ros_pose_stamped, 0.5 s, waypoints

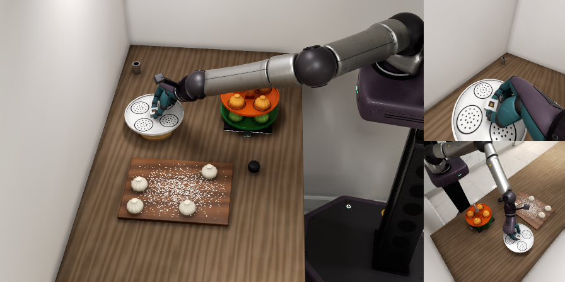R 739 171 74, 45 22 -86, 44 -90 0, 13, tips 15 26 124, 15 64 125, 7 44 68, -9 40 60, -21 39 54. Base. Camera 235 1464 1309, 17 -69 -71, -97 -24 0
pose: {position: {x: 0.7388, y: 0.1708, z: 0.0736}, orientation: {x: -0.940, y: -0.219, z: -0.254, w: 0.058}}
gripper: {position: 0.0130}
thumb: {thumb_x: 0.0147, thumb_y: 0.0258, thumb_z: 0.1241}
index: {index_x: 0.0152, index_y: 0.0640, index_z: 0.1251}
middle: {middle_x: 0.0067, middle_y: 0.0436, middle_z: 0.0675}
ring: {ring_x: -0.0094, ring_y: 0.0398, ring_z: 0.0600}
little: {little_x: -0.0206, little_y: 0.0393, little_z: 0.0545}
base: {forward: 0.0000, left: 0.0000, turn_left: 0.000}

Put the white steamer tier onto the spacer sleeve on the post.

pose: {position: {x: 0.6851, y: 0.1564, z: 0.1412}, orientation: {x: -0.946, y: -0.192, z: -0.255, w: 0.050}}
gripper: {position: 0.0000}
thumb: {thumb_x: 0.0179, thumb_y: 0.0460, thumb_z: 0.1181}
index: {index_x: 0.0191, index_y: 0.0438, index_z: 0.1182}
middle: {middle_x: 0.0068, middle_y: 0.0447, middle_z: 0.0626}
ring: {ring_x: -0.0104, ring_y: 0.0408, ring_z: 0.0571}
little: {little_x: -0.0209, little_y: 0.0403, little_z: 0.0518}
base: {forward: -0.0001, left: 0.0002, turn_left: 0.000}
